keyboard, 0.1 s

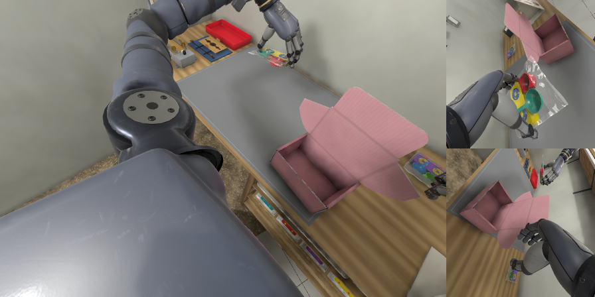R 410 305 54, 42 89 20, -42 0 91, 46, tips 14 17 124, 21 77 125, 4 77 125, -12 78 122, -27 80 109. L 175 316 535, 11 98 14, -77 0 63, 96, tips 15 18 120, 20 -108 123, 4 -102 126, -12 -100 122, -28 -104 102. Base. Head 59 60. Camera 568, 0 86 51, 100 0 0

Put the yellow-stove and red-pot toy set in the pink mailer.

R> x1 L> x3 B -3 0 1.2
